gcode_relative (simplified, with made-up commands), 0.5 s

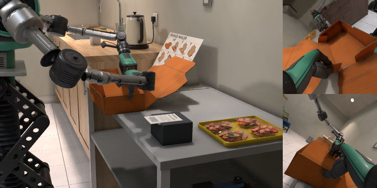R 467 -84 871, -2 65 -76, -1 76 66, 61, tips 15 8 125, 21 84 125, 4 84 125, -13 85 121, -27 88 109. L 533 164 850, -4 -2 -100, -4 100 -2, 0, tips 15 -39 123, 20 -51 125, 5 -52 124, -12 -54 120, -28 -50 109. Base. Camera 35 -1487 1249, 32 91 -26, 94 -33 0

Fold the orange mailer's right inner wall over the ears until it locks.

T1 G91 G1 X0.5 Y-0.2 Z-0.5 A0.0 B0.0 C0.0 S61.3
T1 M100 (middle) -1.3 1.0 1.6
T2 G91 G1 X-14.0 Y-0.5 Z-2.3 A-0.2 B-10.7 C0.0 S0.0
T2 M100 (index) -0.9 1.3 -0.2
